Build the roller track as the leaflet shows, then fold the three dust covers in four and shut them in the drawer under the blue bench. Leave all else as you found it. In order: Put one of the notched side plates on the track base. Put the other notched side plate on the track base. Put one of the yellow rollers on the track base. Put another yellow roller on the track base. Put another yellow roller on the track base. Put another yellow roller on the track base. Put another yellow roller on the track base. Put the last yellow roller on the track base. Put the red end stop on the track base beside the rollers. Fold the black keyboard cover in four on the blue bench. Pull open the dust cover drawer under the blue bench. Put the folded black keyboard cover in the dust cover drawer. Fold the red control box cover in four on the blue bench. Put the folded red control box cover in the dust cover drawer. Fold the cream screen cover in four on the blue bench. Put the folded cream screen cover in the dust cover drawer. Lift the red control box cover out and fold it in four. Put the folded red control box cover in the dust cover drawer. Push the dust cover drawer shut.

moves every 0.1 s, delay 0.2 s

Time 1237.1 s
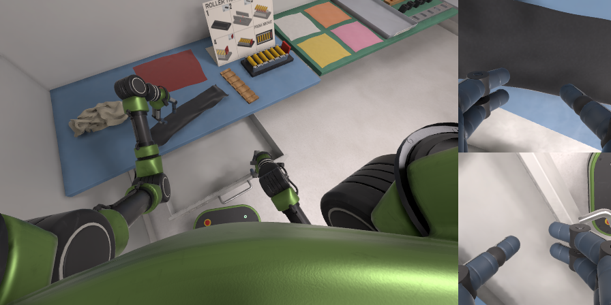C566 R530683314487596527498527404028t500477646i512522647m488522647e579641207 L431665368500600500561500579049t500534646i512468647m488467647e436646277 E491566

R526491545494516501500 L513503521501505500500
R526491545494516501500 L513503520501505500500
R525491545493516501500 L513503520500504500500
R525492545494516501500 L513503521500504500500
R526491545494516501500 L513503521500504500500
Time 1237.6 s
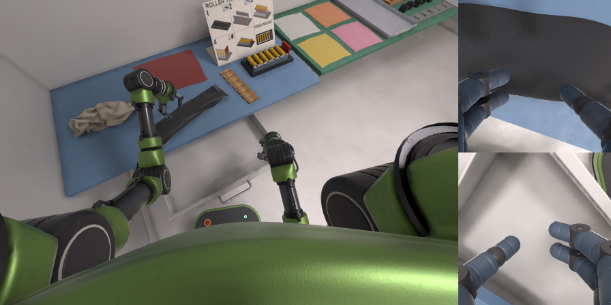C566 R540680332490597521477518404028t500477646i512522647m488522647e560651222 L436666376500600500566500575049t500534646i512468647m488467647e437643283 E491566

R527492545494514500500 L512503521501505500500
R528492544494512499500 L512503520501505500500
R528492544494509498500 L511505517
R529492543494508497500 L509507514500503500500
R529492543495508497500 L506510509
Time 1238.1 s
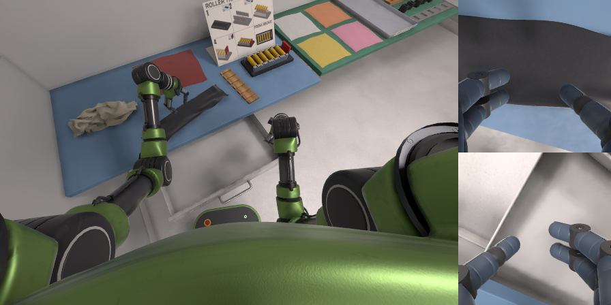C566 R550676356492599514458509410028t500477646i512522647m488522647e553655252 L441667391500600500571500570049t500534646i512468647m488467647e437637297 E491566

R529492543495508497500 L503512504
R528492543495508497500 L501514501
R528492543495508497500 L500515499
R528492543495508497500 L500516499
R528493542495508498500 L500515499
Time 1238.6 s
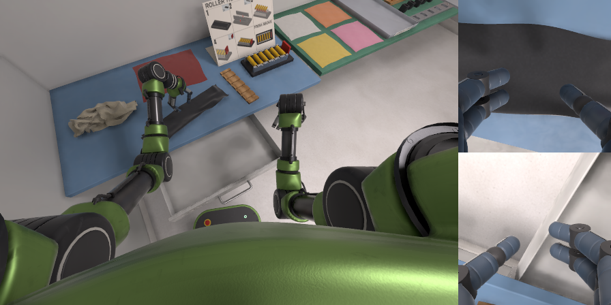C566 R561673373496600507448504414028t500477646i512522647m488522647e553653275 L443671395500600500573500569049t500534646i512468647m488467647e438635299 E491566

R522494532496506498500 L500511499
R514496519
R506497507499502499500
hold
hold
